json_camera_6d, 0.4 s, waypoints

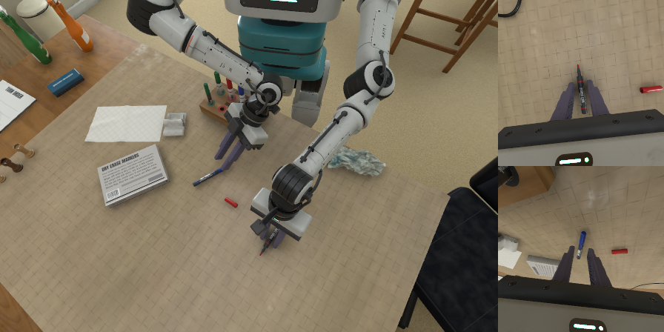R -77 -14 763, -48 63 61, 50 77 -40, 29. L 57 193 694, -9 62 78, -82 -49 29, 29. Camera 1598, -7 -43 -90
{"right": {"position": [-0.077, -0.014, 0.763], "rotation": [0.716, -0.113, 0.689, 0.504, 0.766, -0.399], "gripper": 0.029}, "left": {"position": [0.057, 0.193, 0.694], "rotation": [-0.562, 0.614, -0.554, -0.822, -0.490, 0.290], "gripper": 0.029}}

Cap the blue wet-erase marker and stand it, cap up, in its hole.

{"right": {"position": [-0.075, 0.000, 0.795], "rotation": [0.717, -0.114, 0.688, 0.504, 0.766, -0.399], "gripper": 0.029}, "left": {"position": [0.057, 0.194, 0.694], "rotation": [-0.562, 0.615, -0.553, -0.822, -0.490, 0.290], "gripper": 0.029}}
